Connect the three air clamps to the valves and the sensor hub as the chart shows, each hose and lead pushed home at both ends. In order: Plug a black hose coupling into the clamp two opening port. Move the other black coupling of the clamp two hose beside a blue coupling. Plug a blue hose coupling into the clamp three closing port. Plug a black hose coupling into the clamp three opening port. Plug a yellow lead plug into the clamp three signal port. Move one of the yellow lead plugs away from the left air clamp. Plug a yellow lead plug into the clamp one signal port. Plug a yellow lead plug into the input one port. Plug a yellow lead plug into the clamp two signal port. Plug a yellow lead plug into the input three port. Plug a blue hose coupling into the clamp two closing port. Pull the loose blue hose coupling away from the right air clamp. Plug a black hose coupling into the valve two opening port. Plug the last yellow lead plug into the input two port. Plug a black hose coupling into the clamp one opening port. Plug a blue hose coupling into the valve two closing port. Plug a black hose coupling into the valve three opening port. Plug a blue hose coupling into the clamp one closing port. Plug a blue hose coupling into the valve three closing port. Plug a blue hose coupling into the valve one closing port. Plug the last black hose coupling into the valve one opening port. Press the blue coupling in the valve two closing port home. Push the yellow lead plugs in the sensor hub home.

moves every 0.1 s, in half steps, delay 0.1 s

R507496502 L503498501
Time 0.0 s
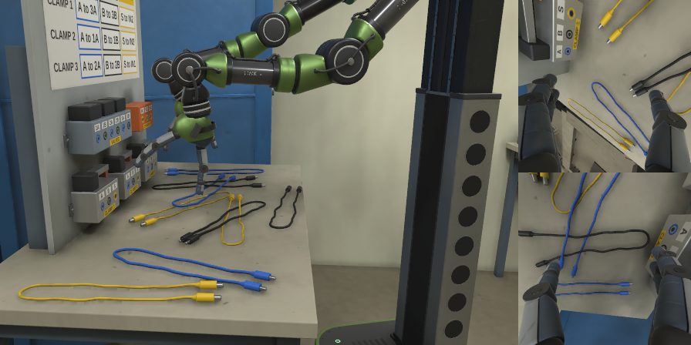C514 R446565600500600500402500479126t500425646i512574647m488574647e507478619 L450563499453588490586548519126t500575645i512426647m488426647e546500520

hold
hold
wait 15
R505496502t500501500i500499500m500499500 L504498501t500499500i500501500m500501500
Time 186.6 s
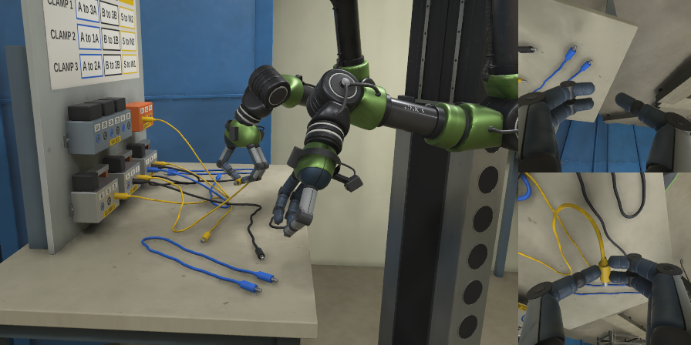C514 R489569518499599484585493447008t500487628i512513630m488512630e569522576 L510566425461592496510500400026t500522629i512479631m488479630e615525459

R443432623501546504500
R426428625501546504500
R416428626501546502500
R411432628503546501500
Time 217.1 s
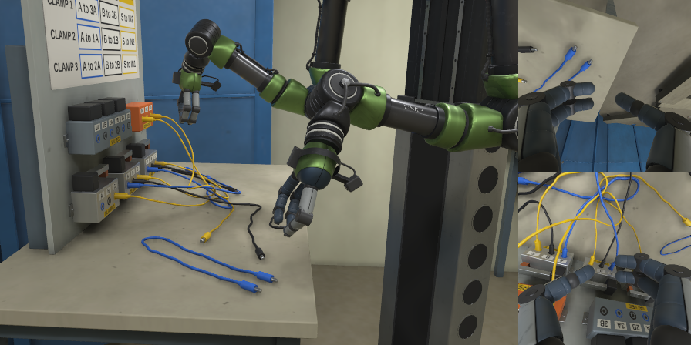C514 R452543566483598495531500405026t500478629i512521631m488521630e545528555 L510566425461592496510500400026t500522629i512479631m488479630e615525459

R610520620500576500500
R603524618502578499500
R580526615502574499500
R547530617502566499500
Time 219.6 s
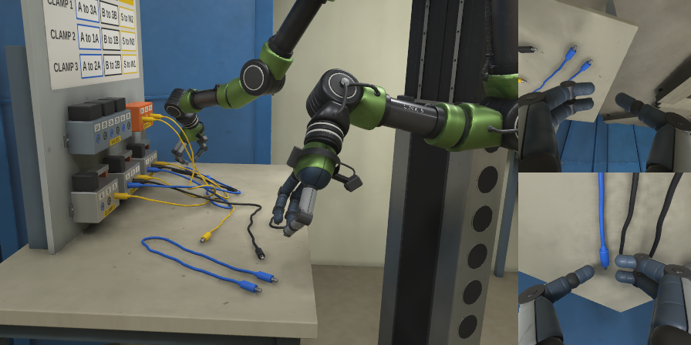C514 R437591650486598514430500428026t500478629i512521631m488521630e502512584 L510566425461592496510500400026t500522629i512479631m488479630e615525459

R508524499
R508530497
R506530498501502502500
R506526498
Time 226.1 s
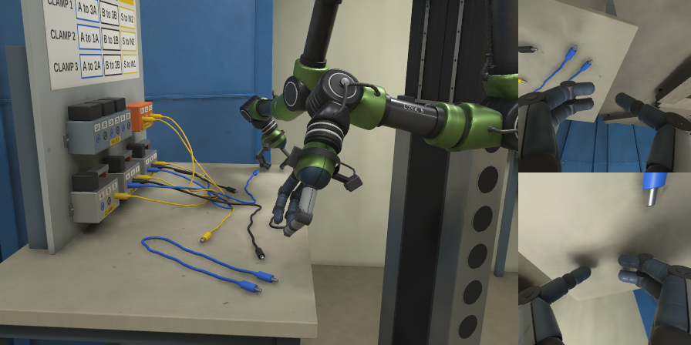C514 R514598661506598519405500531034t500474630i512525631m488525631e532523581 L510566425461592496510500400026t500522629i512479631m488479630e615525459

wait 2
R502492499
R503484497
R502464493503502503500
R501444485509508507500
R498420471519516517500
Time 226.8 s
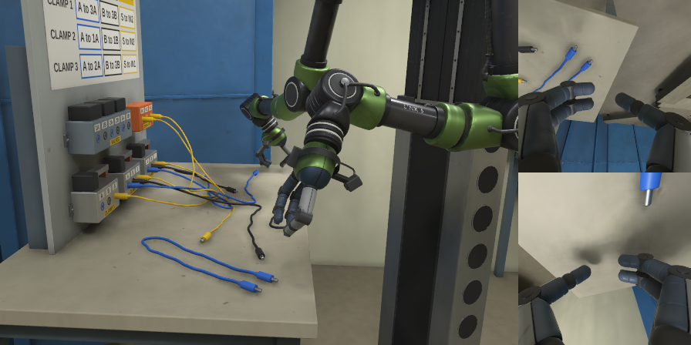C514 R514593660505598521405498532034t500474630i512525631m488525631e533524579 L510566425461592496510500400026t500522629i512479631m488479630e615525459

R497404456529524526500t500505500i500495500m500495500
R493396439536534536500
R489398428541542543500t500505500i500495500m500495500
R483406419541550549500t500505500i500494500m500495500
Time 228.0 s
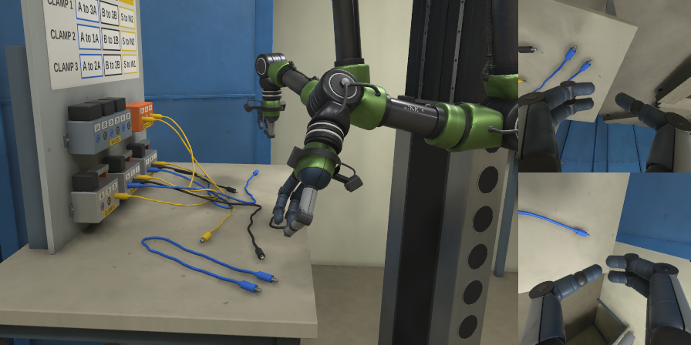C514 R502556627487575565489434574002t500490629i512509631m488510631e558525538 L510566425461592496510500400026t500522629i512479631m488479630e615525459

R458468420466568542500t500505500m500495500
R455474418457566535500t500502499i500498499m500498499
R453478419448564527500t500506496i500495497m500495497
R448486417441562519500t500510493i500492495m500492495
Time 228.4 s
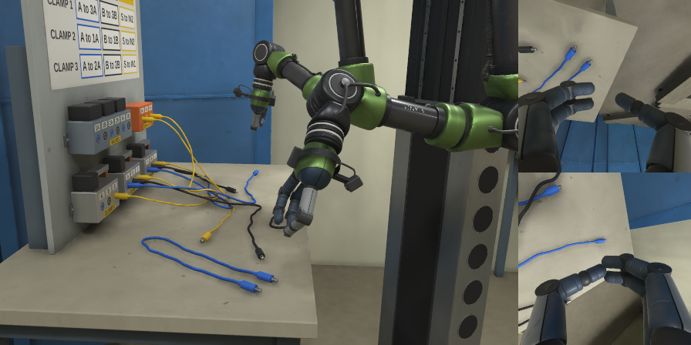C514 R495552613493585552531452582000t500494629i512505630m488505630e560526539 L510566425461592496510500400026t500522629i512479631m488479630e615525459

R445492418436558511500t500511492i500491494m500491495
R439506416432554501500t500505497i500495497m500496498
R438518418431546491500t500500501i500499500m500500501
R438530425434538483500t500498502i500500501m500501501
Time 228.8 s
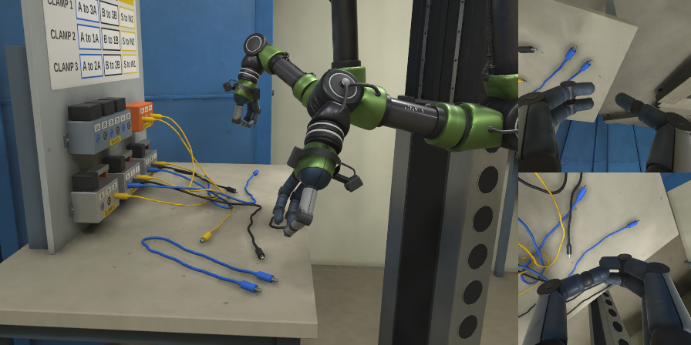C514 R486552599502598520558483579000t500497627i512503629m488503629e553527547 L510566425461592496510500400026t500522629i512479631m488479630e615525459

R444534435440528481500i500501501m500501501
R456534450453520481500
R469528467467512486500
R482518481482506492500
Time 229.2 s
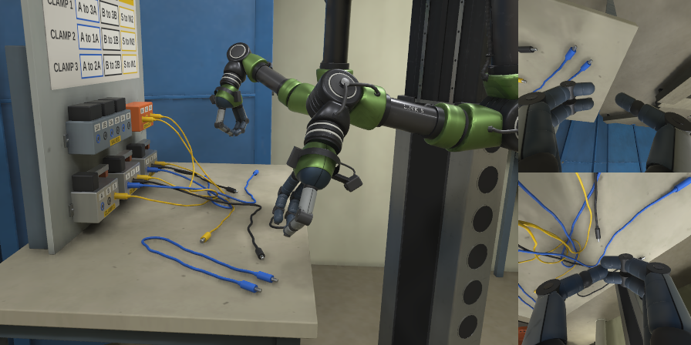C514 R478558589514599490568498573000t500495628i512504631m488504630e546528554 L510566425461592496510500400026t500522629i512479631m488479630e615525459

R493508492i500499499m500499500
hold
hold
hold
R502506499
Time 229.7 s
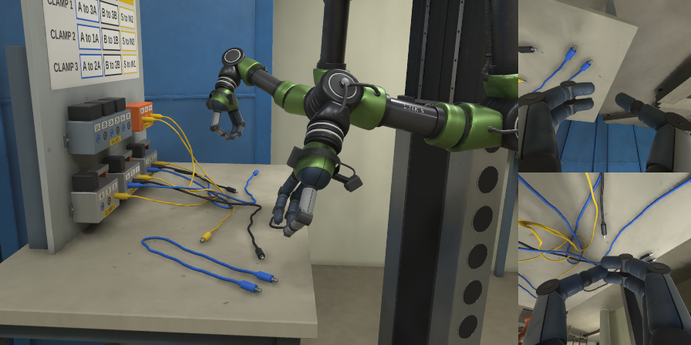C514 R477559588515598487569500573000t500495628i512504630m488504630e545528555 L510566425461592496510500400026t500522629i512479631m488479630e615525459

R502516499
R502530499
R503544501
R503558501
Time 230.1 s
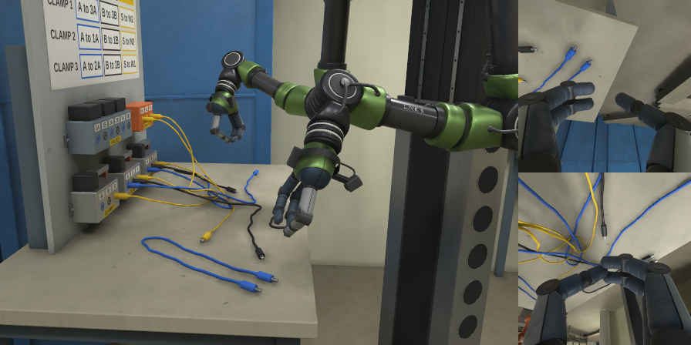C514 R477563587515598486568500573000t500495628i512504630m488504630e546528554 L510566425461592496510500400026t500522629i512479631m488479630e615525459

R503568501
R502574499
R502576499
R502578499
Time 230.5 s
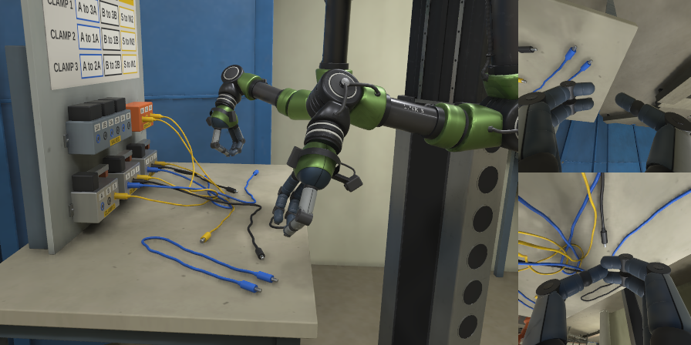C514 R477574588515598486569500573000t500495628i512504630m488504630e547528553 L510566425461592496510500400026t500522629i512479631m488479630e615525459

R502576499
R502570499
R502562499
R503548501
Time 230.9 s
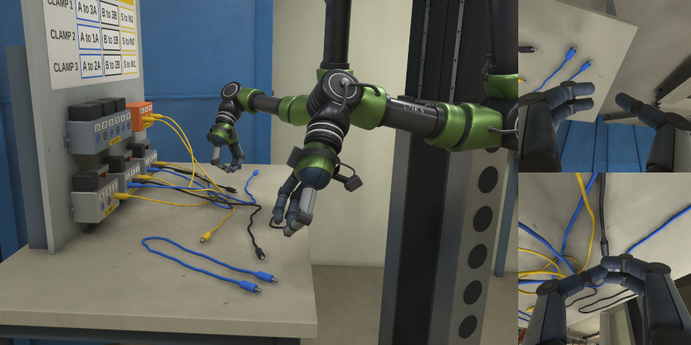C514 R477586588515598486568500573000t500495628i512504630m488504630e547528553 L510566425461592496510500400026t500522629i512479631m488479630e615525459

R503534501
Rt500496501i500503500m500504500
R502508499t500488501i500511500m500511500
Rt500484501i500516500m500516500
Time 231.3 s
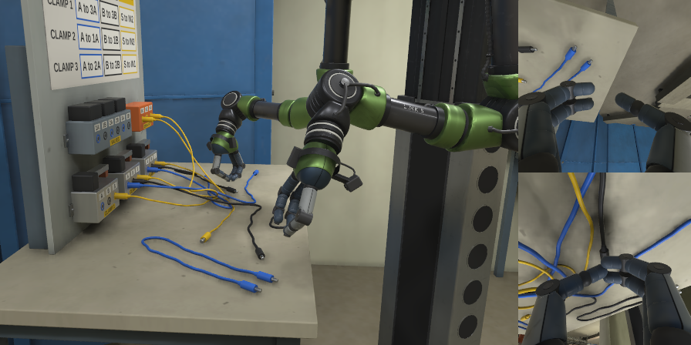C514 R477591588515598487568500573000t500491629i512507630m488507630e547528553 L510566425461592496510500400026t500522629i512479631m488479630e615525459

Rt500486500i500514500m500514500
Rt500492500
hold
hold
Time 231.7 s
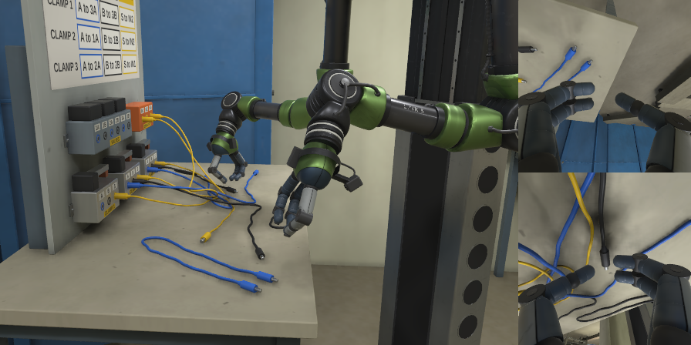C514 R477591588515598487568500573026t500478629i512520630m488521630e547528553 L510566425461592496510500400026t500522629i512479631m488479630e615525459

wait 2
R505504502
R506512504
R508522505
R508528505
R506530506
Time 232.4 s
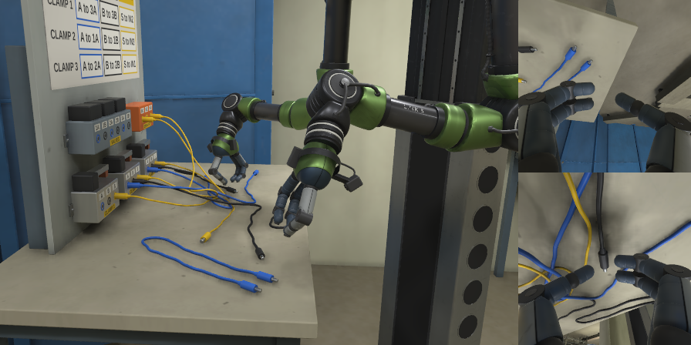C514 R478593588515598487568500573026t500478629i512520630m488521630e547528553 L510566425461592496510500400026t500522629i512479631m488479630e615525459

R505530502
R503522501
R502516499t500504500i500496500m500496500
R500510500t500505500i500495500m500495500
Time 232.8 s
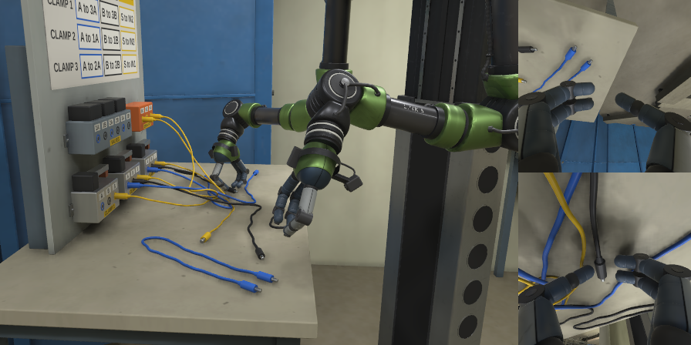C514 R479598589515598487568500573026t500478629i512520630m488521630e547528554 L510566425461592496510500400026t500522629i512479631m488479630e615525459

R502508499t500505500
R503506501t500505500i500495500m500495500
R503506501t500505500i500496500m500495500
Ri500496501m500495500
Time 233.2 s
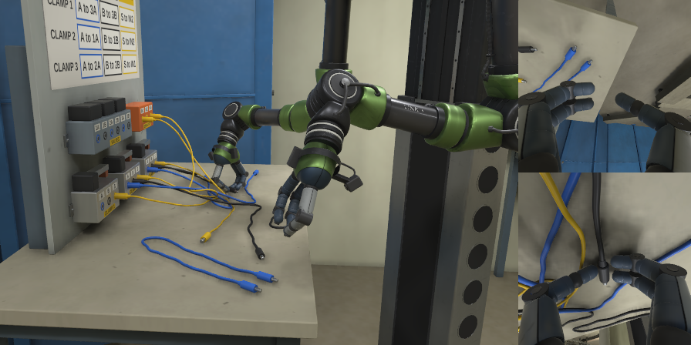C514 R478599589515598487568500573014t500484629i512515630m488515630e546528554 L510566425461592496510500400026t500522629i512479631m488479630e615525459

Rt500499501i500501501m500495500
Rt500501499i500499500m500499499
Rt500506496i500496498m500496497
Rt500511494i500493497m500493496
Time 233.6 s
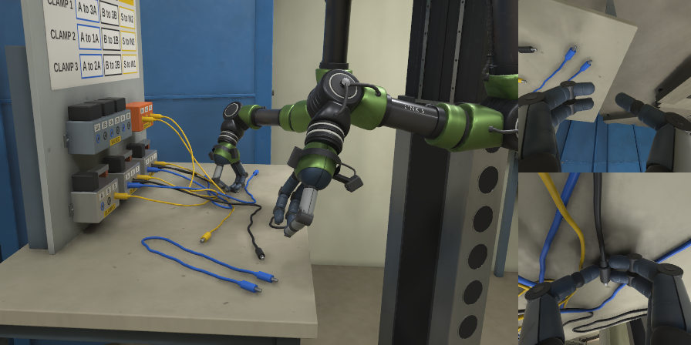C514 R478599589514598487568500573011t500485629i512513629m488513631e546528554 L510566425461592496510500400026t500522629i512479631m488479630e615525459

Rt500511494i500493497m500492496
R502502499498500501500m500492496
R502496499t500509495i500493498
R502488499
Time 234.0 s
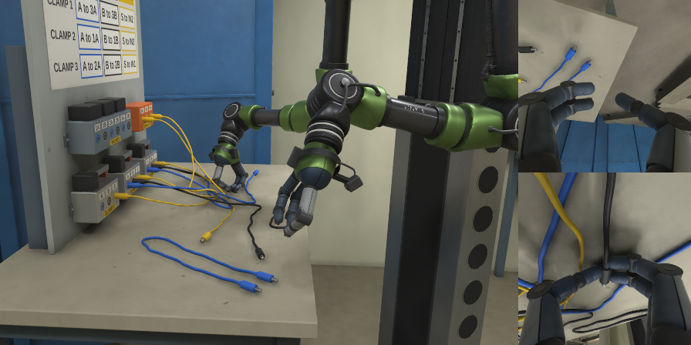C514 R479599589514598487569500573007t500488627i512512628m488512630e546528554 L510566425461592496510500400026t500522629i512479631m488479630e615525459

R500470500
R500448500501502502500t500506497i500495498m500494497
R502422499
R504400499501504504500
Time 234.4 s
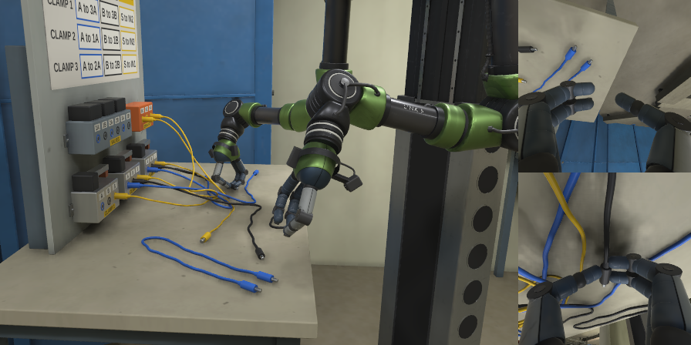C514 R478594589514598486569500573007t500488628i512512629m488512630e548528553 L510566425461592496510500400026t500522629i512479631m488479630e615525459

R504382499
R502374499501504504500t500508496i500494498m500493497
R502372499501504504500t500509495i500493497
R501374497501502504500t500510494i500492496m500491496
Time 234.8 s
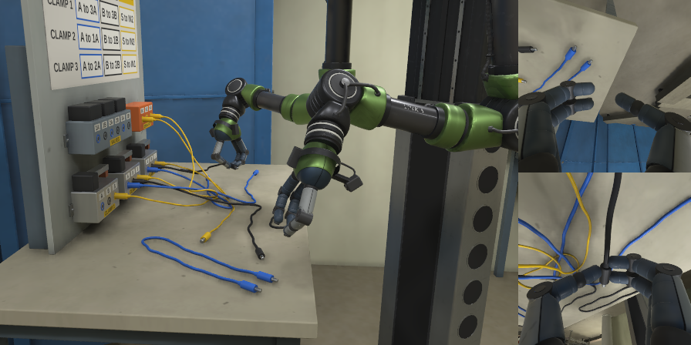C514 R478576589511599487570501571007t500488628i512512630m488512630e549528552 L510566425461592496510500400026t500522629i512479631m488479630e615525459

R498384494506496506500
R493398488512486509500
R487422477522472513500
R482444468530460517500
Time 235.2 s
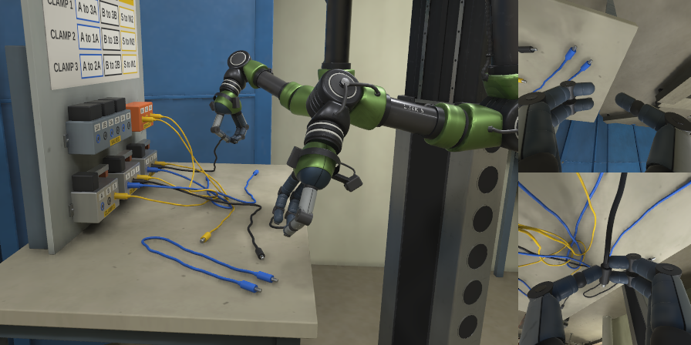C514 R478557588508599492568501573007t500489627i512512630m488512630e548528552 L510566425461592496510500400026t500522629i512479631m488479630e615525459

R479466461535446521500t500506497i500494498m500494497
R475478456541438524500
R475486454541432525500
R472488453541430525500t500508496i500493497m500493497
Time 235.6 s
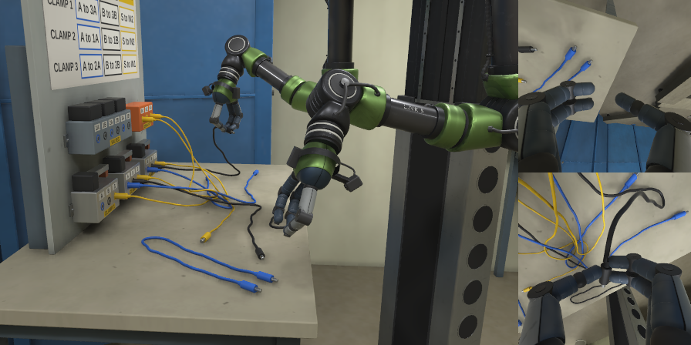C514 R474551582496599513544490589007t500488628i512513631m488512630e553527550 L510566425461592496510500400026t500522629i512479631m488479630e615525459

R475490454541430524500t500509495i500492495m500492496
R475492454541428524500t500510494i500491495m500491496
R473492456538428522500
R473492456537426520500t500509495i500492496
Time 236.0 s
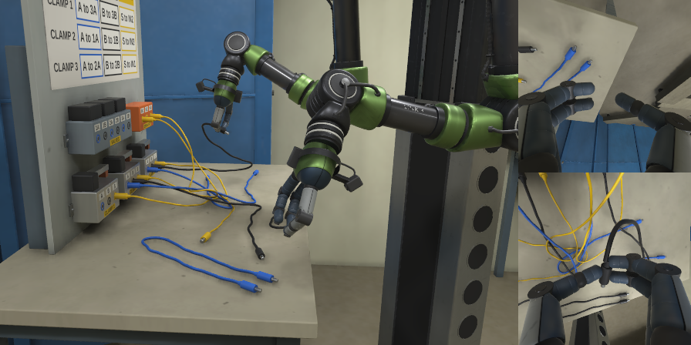C514 R468550575474592529509472596006t500489628i512512630m488512630e561526550 L510566425461592496510500400026t500522629i512479631m488479630e615525459

R473490456537426519500t500510494i500491495
R473492456537424519500t500509495i500492496
R472490459536424517500t500508496i500493496m500492496
R472492459535424515500t500507496m500493496
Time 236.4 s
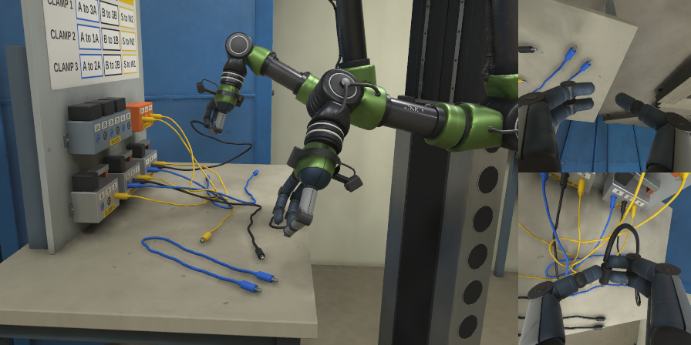C514 R463548568451581532474452584006t500489627i512512630m488512630e566526552 L510566425461592496510500400026t500522629i512479631m488479630e615525459

R473492461535424513500t500506497i500494497m500493497
R473492461535422513500
R473492461534422511500
R473490461535422509500t500507496i500493496
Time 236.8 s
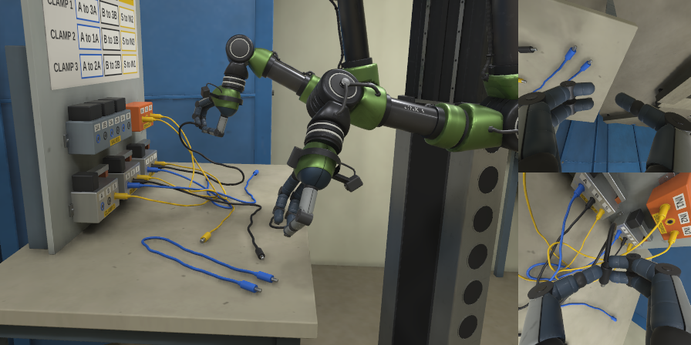C514 R458547561433571522448435555006t500489628i512512631m488512631e567525554 L510566425461592496510500400026t500522629i512479631m488479630e615525459

R470490460534422507500t500506497i500494497m500494497
R469490460534422507500t500504499i500496498m500495498
R469490462534422505500t500501500i500497498m500497498
R469490462533420503500t500502500
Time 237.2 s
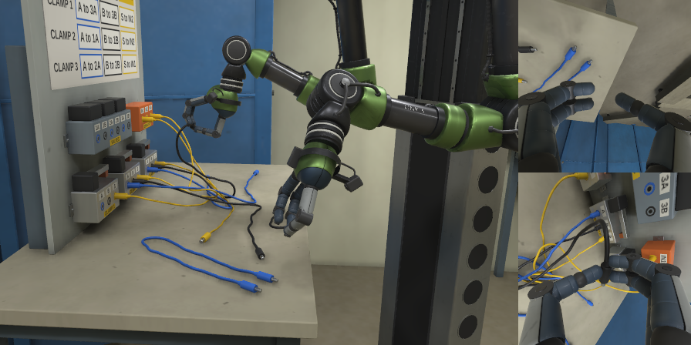C514 R453545554425566504435425515007t500489628i512513631m488512631e563526555 L510566425461592496510500400026t500522629i512479631m488479630e615525459

R469488462532420501500
R469490460532422501500t500504498i500496497m500496498
R469488460533422498500
R469488460533422498500
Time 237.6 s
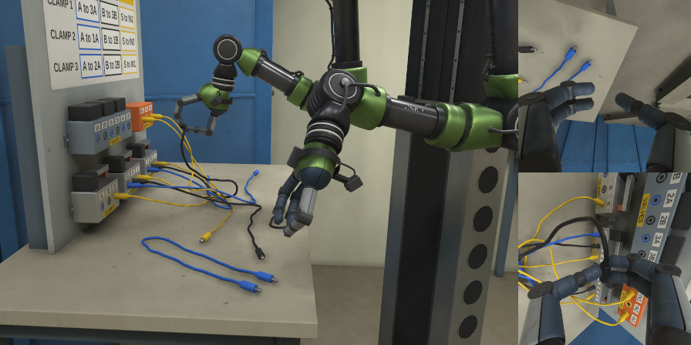C514 R447544547427566482439426472008t500488628i512513631m488512631e555527555 L510566425461592496510500400026t500522629i512479631m488479630e615525459

R467488461535422496500t500505498i500495497m500495498
R467488461534422494500
R466488459535422491500t500506497i500494497m500494497
R466486459535422491500
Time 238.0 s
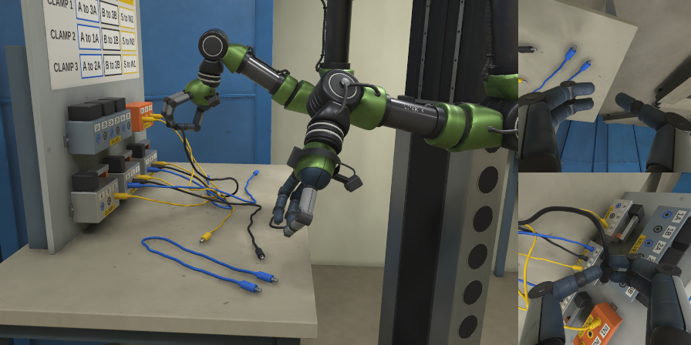C514 R442542540441573467458437435007t500489628i512513631m488512631e543528555 L510566425461592496510500400026t500522629i512479631m488479630e615525459

R465486457535422490500t500507496i500493496m500493496
R466488459535424490500
R463492462534432488500
R459500468530440489500t500507496i500492495m500492495
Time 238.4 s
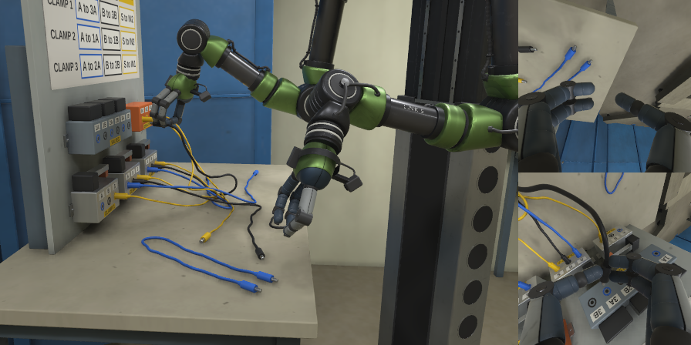C514 R436541533462584461489453412006t500490627i512513631m488512631e529526552 L510566425461592496510500400026t500522629i512479631m488479630e615525459

R453508477523456492500t500507496i500491495m500491495
R452516486515468495500t500506498i500493496m500492496
R457518492509482497500
R467518497i500492496
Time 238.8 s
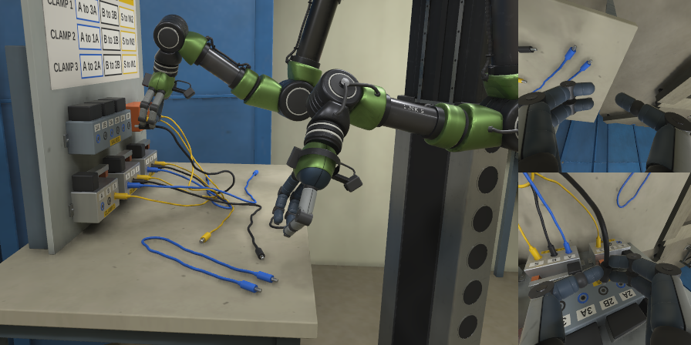C514 R429542530476590464510465407006t500490627i512513631m488512631e519524549 L510566425461592496510500400026t500522629i512479631m488479630e615525459

R478512499
R487508500t500506497
hold
hold
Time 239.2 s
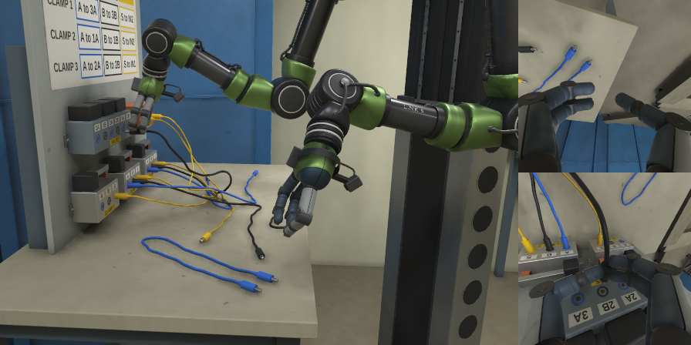C514 R425545529477591465512467407005t500490627i512513632m488512632e517523549 L510566425461592496510500400026t500522629i512479631m488479630e615525459

hold
R502498499
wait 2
R498496501499500503500
R494492502499498504500
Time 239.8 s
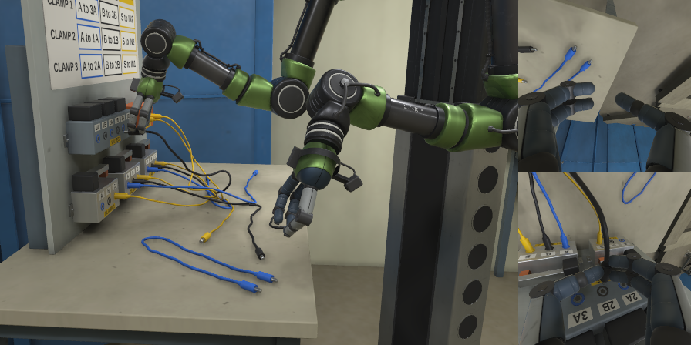C514 R425545529477591464512466407005t500490627i512513632m488512632e517523549 L510566425461592496510500400026t500522629i512479631m488479630e615525459

R491490503499496504500
R489490504499496504500
R487494505
R489498504
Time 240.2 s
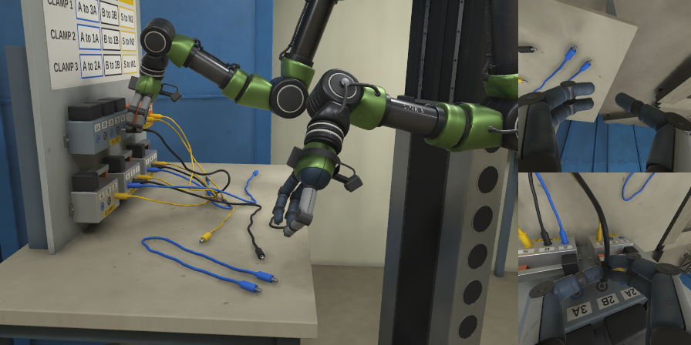C514 R422544530475590464515466407005t500490627i512513632m488512632e516523549 L510566425461592496510500400026t500522629i512479631m488479630e615525459

R488502502
R490502502
R489500500
R490498502
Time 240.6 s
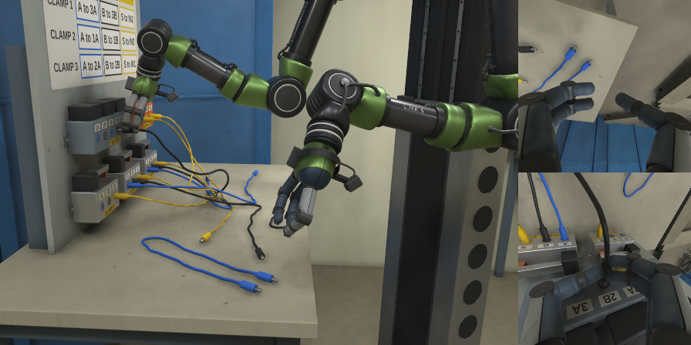C514 R420544530475590464515466407005t500490627i512513632m488512632e514523549 L510566425461592496510500400026t500522629i512479631m488479630e615525459

R492496501
R492496501t500507497i500491495m500491495
Rt500508495i500490494m500490494
Rt500509495i500489494m500489494
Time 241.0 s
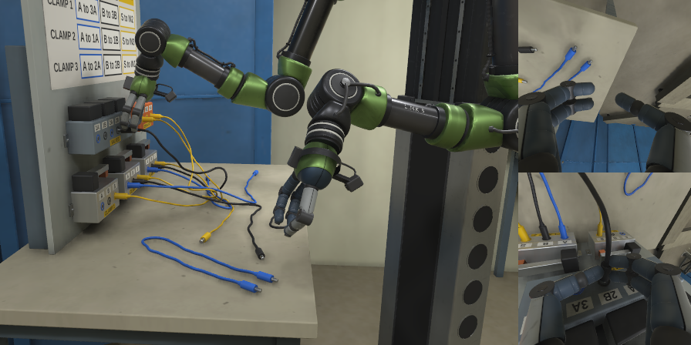C514 R420544530475590464515466407005t500490627i512513632m488512632e513522549 L511566425461592496510500400026t500522629i512479631m488479630e615525459

hold
hold
R494498500t500511493i500488492m500487492
R491498499t500513491i500486491m500486491
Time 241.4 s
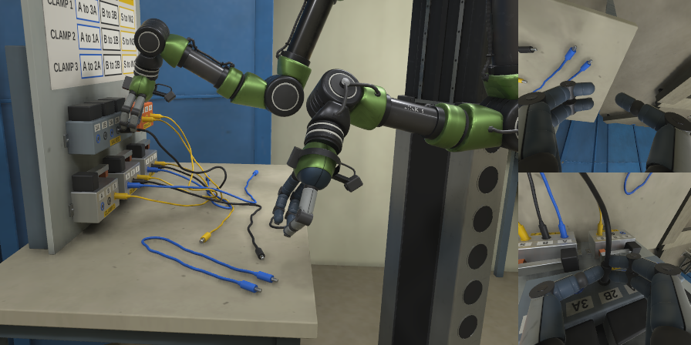C514 R419544530475590464515466407005t500490627i512513632m488512632e513522549 L510566425461592496510500400026t500522629i512479631m488479630e615525459

R484498502m500485491
R477498502
R473496501
R472496500
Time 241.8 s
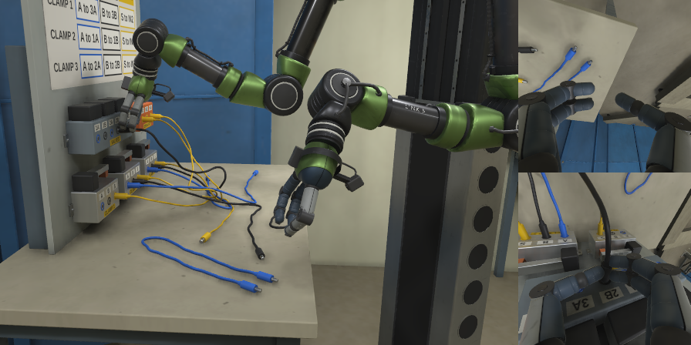C514 R418544530476590464515466407005t500491626i512513631m488513632e512522549 L511566425461592496510500400026t500522629i512479631m488479630e615525459

hold
R475498501
hold
R475498501 L494502500
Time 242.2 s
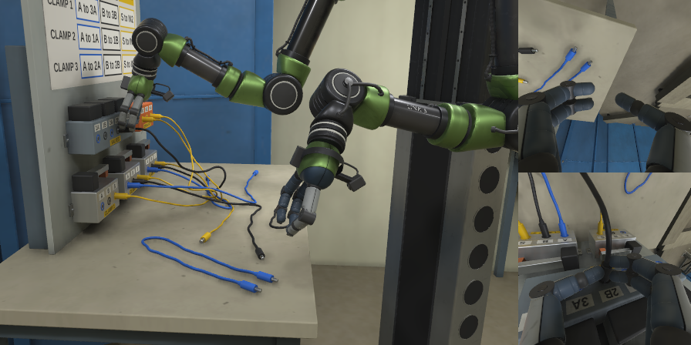C514 R417544530476590464515467407005t500491626i512513631m488513632e511521549 L511566425461592496510500400026t500522629i512479631m488479630e615525459

hold
hold
R487496500
R494498500
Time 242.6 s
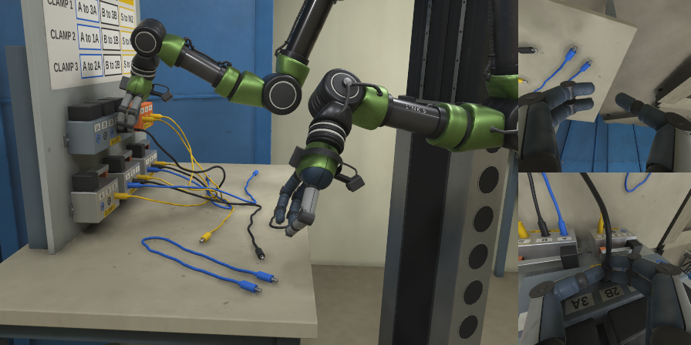C514 R417544530476590464515467407005t500491626i512513631m488513632e511521549 L511566425461592496510500400026t500522629i512479631m488479630e615525459

R502498499
R506498500
R508498499
hold
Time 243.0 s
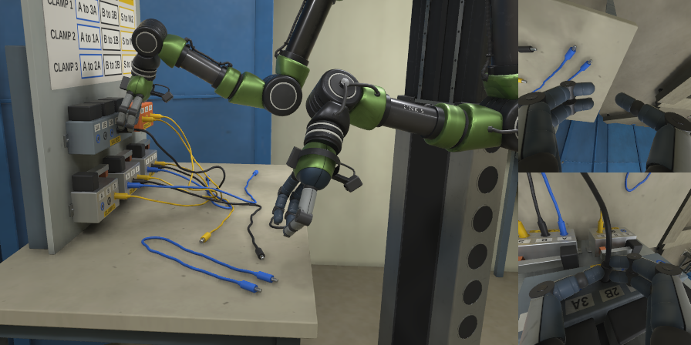C514 R417544530475590464515467407005t500491626i512513631m488513632e512522549 L510566425461592496510500400026t500522629i512479631m488479630e615525459

Rt500512493i500486492m500486491
Rt500509495i500489494m500489493
Rt500510494i500488493m500487492
Rt500512493i500487492m500486491
Rt500510494i500488493m500488492
Rt500502498i500495496m500495495
Rt500493502i500503499m500503498
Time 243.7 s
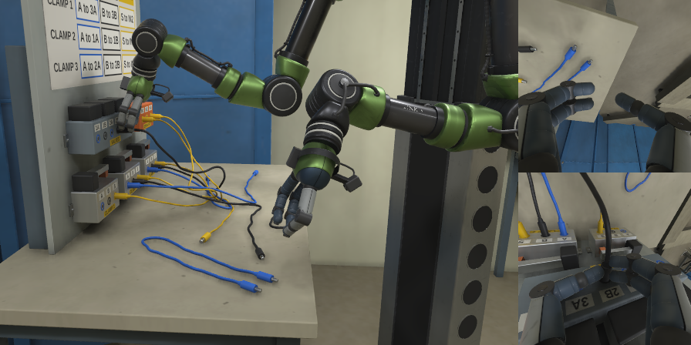C514 R418544530475590464515466407005t500491627i512513631m488513632e512522549 L510566425461592496510500400026t500522629i512479631m488479630e615525459

Rt500490503i500506499m500506499
Rt500489503i500506499m500507499
Rt500493502m500505500
Rt500498501i500502500m500502500
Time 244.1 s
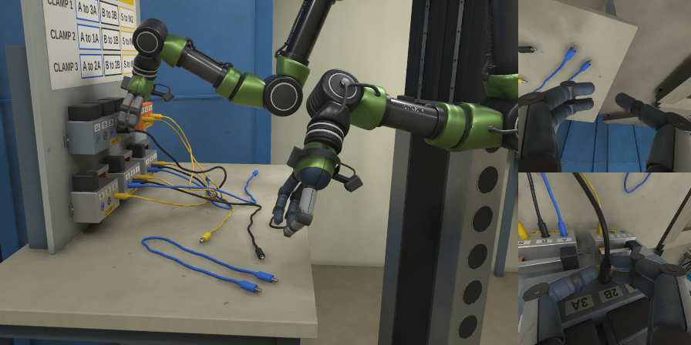C514 R418544530475590464515466407020t500481629i512518630m488518630e513522549 L510566425461592496510500400026t500522629i512479631m488479630e615525459

hold
Rt500501500
hold
hold
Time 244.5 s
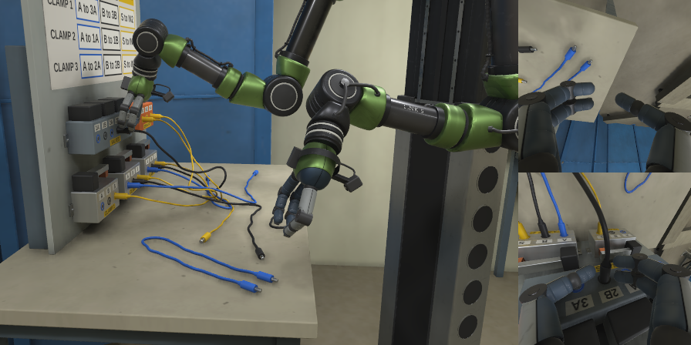C514 R418544530475590464515466407022t500480630i512519630m488519630e513522549 L510566425461592496510500400026t500522629i512479631m488479630e615525459

hold
R503496501
R504492501
R513484500
R525476497501498502500
R544470492503494501500
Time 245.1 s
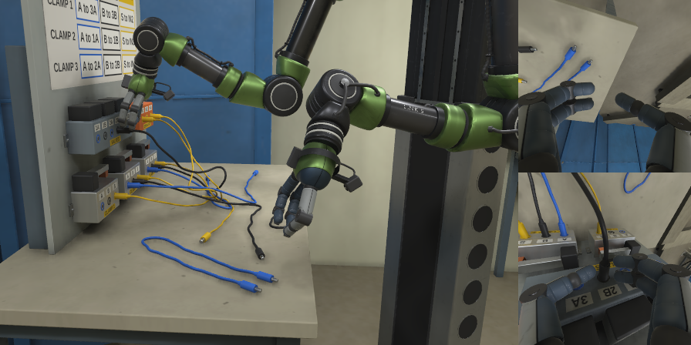C514 R419542530475590464515467407022t500480630i512519630m488519630e513522549 L510566425461592496510500400026t500522629i512479631m488479630e615525459

R567468484504488501500
R590476472507478502500t500498500i500502500m500502500
R611494460511468502500
R621518447515456505500
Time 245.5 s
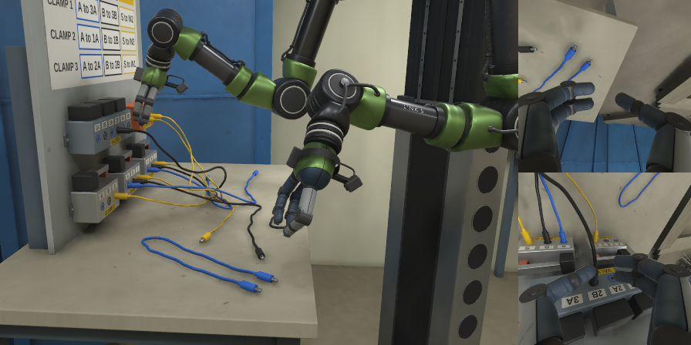C514 R432538526478591465525470408024t500479630i512520630m488520630e522525549 L510566425461592496510500400026t500522629i512479631m488479630e615525459

R625540440517446505500
R621560435519440506500
R614576433519436506500
R605590432520434508500
